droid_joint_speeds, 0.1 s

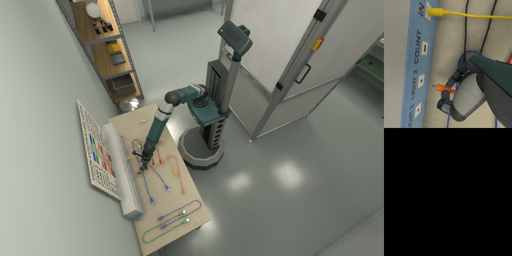R joints -27 53 85 10 149, 687 329 53, 62 67 -42, -6 -49 -87, 2, tips 19 34 106, 18 57 108, 6 45 63. Torso joints 621. Base. Camera 520 843 1283, -23 -49 -84, -91 41 1

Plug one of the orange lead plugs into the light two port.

[0.03, 0.10, -0.13, 0.03, -0.02, 1.00, 0.000, 0.000, 0.000, 0.000, 0.000, 0.000, 0.000, 0.000, 0.000, 0.000, 0.000, 0.000, 0.00]
